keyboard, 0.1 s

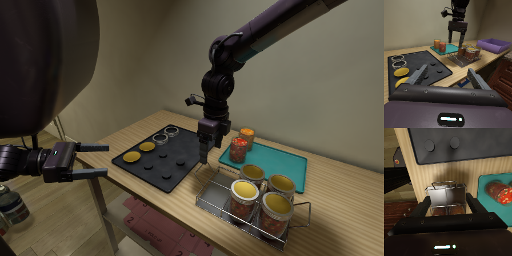R 69 334 464, 0 100 0, 53 1 85, 88. L -233 321 399, 93 18 33, 33 0 -94, 100. Base. Camera 476, 1 48 88, 100 -3 0

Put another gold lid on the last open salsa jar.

R> a21 f7 w20 q6
